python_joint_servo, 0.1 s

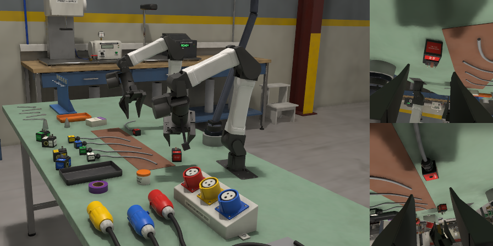R joints -8 -3 118 77 55 -109, 287 -266 933, -9 59 -80, -99 -14 1, 52. L joints 6 -9 123 76 52 -108, 250 208 938, -21 -60 -78, 94 -34 1, 62. Camera 777 1504 1381, -38 -89 -25, -92 38 2
right.servo_j([-0.134, -0.045, 2.057, 1.336, 0.960, -1.907])
right.gripper.move(0.052)
left.servo_j([0.104, -0.150, 2.143, 1.332, 0.909, -1.878])
left.gripper.move(0.062)

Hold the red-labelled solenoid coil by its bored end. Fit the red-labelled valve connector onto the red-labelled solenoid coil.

right.servo_j([-0.138, -0.045, 2.059, 1.336, 0.952, -1.922])
left.servo_j([0.102, -0.150, 2.148, 1.332, 0.903, -1.886])
